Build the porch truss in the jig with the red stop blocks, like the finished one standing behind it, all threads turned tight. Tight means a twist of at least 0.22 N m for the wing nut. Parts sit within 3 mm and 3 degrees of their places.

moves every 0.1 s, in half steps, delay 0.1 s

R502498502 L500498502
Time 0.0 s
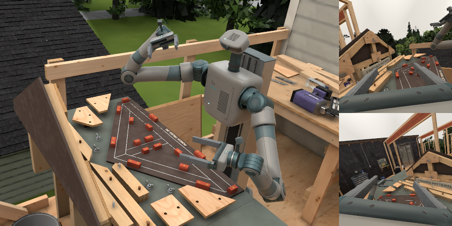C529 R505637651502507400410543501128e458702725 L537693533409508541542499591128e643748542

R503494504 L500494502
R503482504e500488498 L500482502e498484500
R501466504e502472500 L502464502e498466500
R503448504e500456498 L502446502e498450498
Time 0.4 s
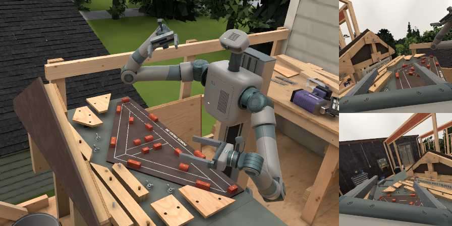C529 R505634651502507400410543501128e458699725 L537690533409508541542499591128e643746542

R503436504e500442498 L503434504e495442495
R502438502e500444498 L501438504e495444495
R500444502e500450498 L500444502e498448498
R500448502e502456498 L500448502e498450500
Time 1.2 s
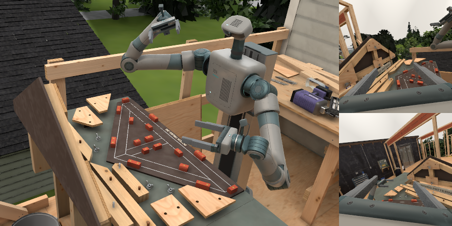C529 R505616651502507400410543501128e458682724 L537672533409509541542499591128e643729541

R501466504e502474502 L501464504e499462506
L501482504
hold
hold
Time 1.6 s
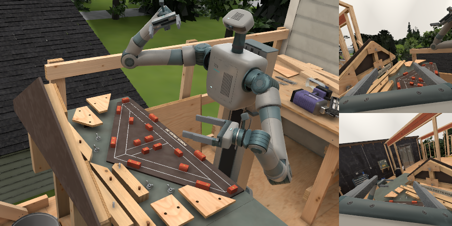C529 R505611651502507400410543501128e458676725 L537667533409509541542499591128e643722542

hold
hold
hold
B500499502
B501493511
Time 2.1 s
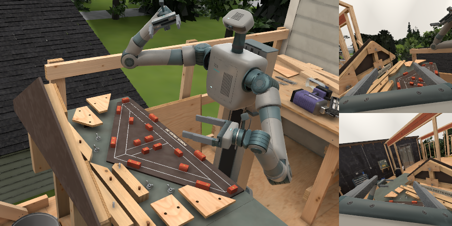C529 R505611651502507400410543501128e458676725 L537667533409508541541499591128e643722542

B502484524
B503475538
B504468550
B505461560
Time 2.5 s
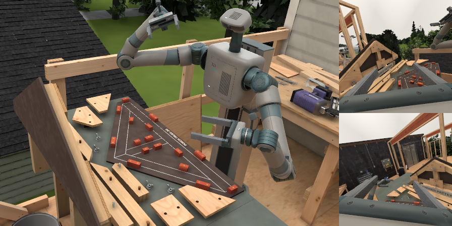C529 R503610646513507401410543492128e449676715 L548666532405508532532499595128e652722553

B506457568
B507454573
B508454574
R500498502 B507454572
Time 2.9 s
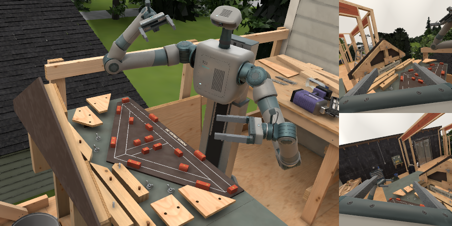C529 R500610637534507406414543472128e432676693 L568666536401508511511499599128e665722578

B507457568
B506462561
B504468551
B503476539
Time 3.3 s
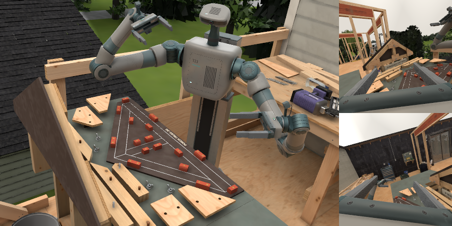C529 R498611629550507414421543457128e422676671 L584666542401509492492499600128e673722601

B502484525
B501493511
hold
hold
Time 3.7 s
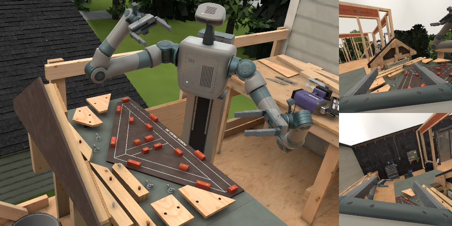C529 R498611627554507416423543453128e420676665 L588666544401509487487499599128e674722608

hold
hold
hold
R499466504500500500460
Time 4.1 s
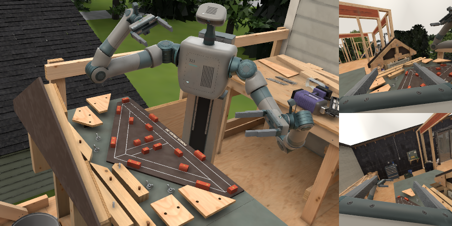C529 R499610627554507416423543453128e421676665 L589666543401508488487499599128e674722607

R498436500500500500460
R483430480505498505460
R464454457512496511460
R445504435516494516460
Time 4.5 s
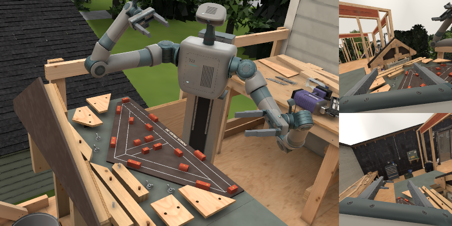C529 R498601625555510417422542454072e420668664 L589666544401508488487499599128e674722607

R435550424517492518467e504542501
R430580419519492520500e505560503
R430590419519492522500e503562506
R431592423517492522500e503550508
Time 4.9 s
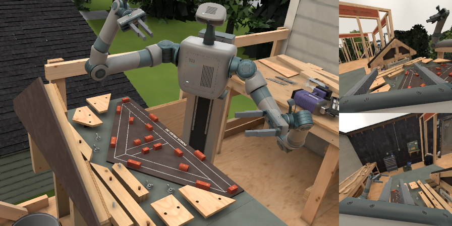C529 R485612609557527423420538454024e421673664 L588667543401509488487499599128e674722607

R431594423517492524500
R431594425517492524500
R429596425518494526500e491516519
R429596427518494526500e485502524
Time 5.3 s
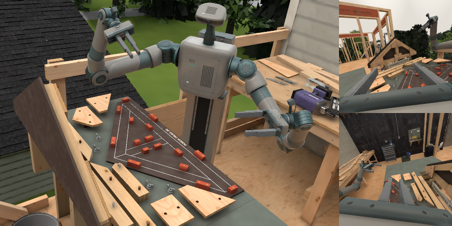C529 R473628595557543430418531453024e421679666 L589666543401508488487499599128e674722607

R427598427516494526500e488498518
R426598430516492528500e498498502
R426598430516492528500e503494494
R428598431516492530500e498480498
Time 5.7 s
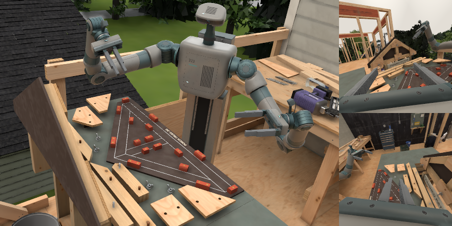C529 R460646582552559438416523451024e420679668 L589666544401509488487499599128e674722607

R428600433514494530500e497478496
R424600436512494531500
R424600436512492531500
R424600436513492533500
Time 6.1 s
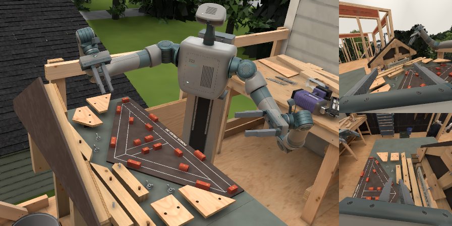C529 R448664570544572446416513448024e420676666 L589666544401508488487499599128e674722607

R425602438511492535500
R425604440511492535500
R425604442509492535500
R428606445509494535500
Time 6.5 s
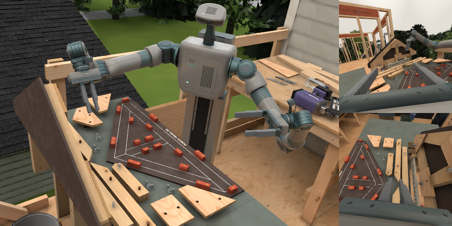C529 R435683559532583454418500443024e423673660 L589666543401508488487499599128e674722607

R432610449507494533500
R444616459504496526500
R457620470500496518500
R471618482
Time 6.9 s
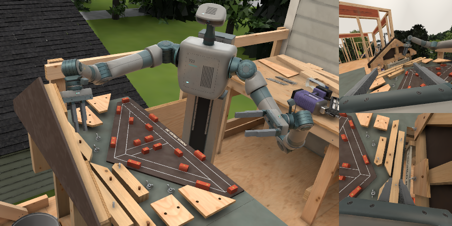C529 R424703551520589459421490440024e427676656 L589667543401508488487499599128e674722607

R482606488
R489580493
R494556497e513532492
R498530500e511522494
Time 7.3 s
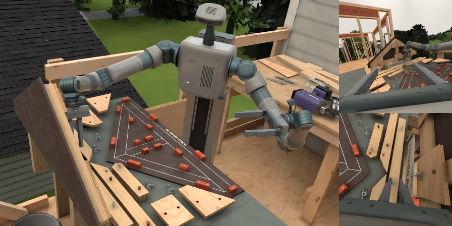C529 R422719549518589459421488440024e428683657 L589666543401509488487499599128e674722607

Re509512493
hold
hold
hold
hold
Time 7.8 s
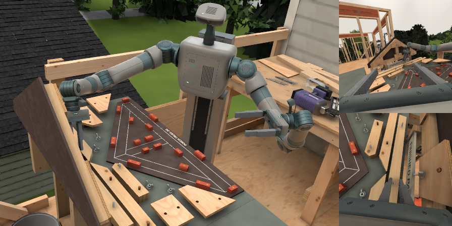C529 R422721549518589458421488440024e429685657 L589666543401508488487499599128e674722607

R501496504
R503494504
hold
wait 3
Re494482501
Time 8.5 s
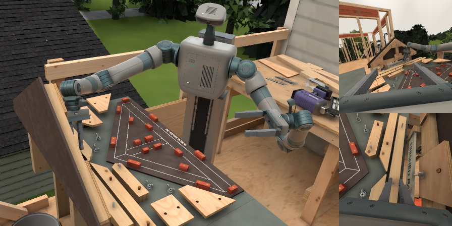C529 R422721549518589458421488440024e428685657 L589666543401508488487499599128e674722607

Re488472504
Re483460506
Re485462506
Re485458508
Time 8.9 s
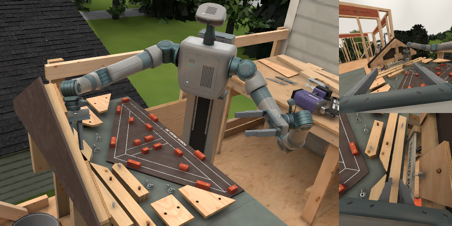C529 R422721549518589458421488440024e425680659 L589666543401508488487499599128e674722607

Re487458506
Re488454504
Re492458501
Re494456499
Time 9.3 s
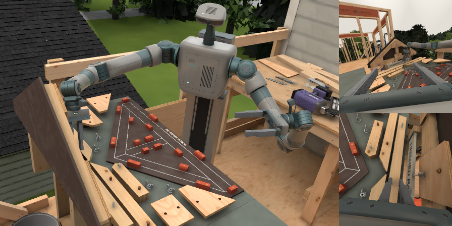C529 R422721549518589458421488440024e423672661 L589666543401508488487499599128e674722607

Re496456499
Re497458496
Re499462496
hold
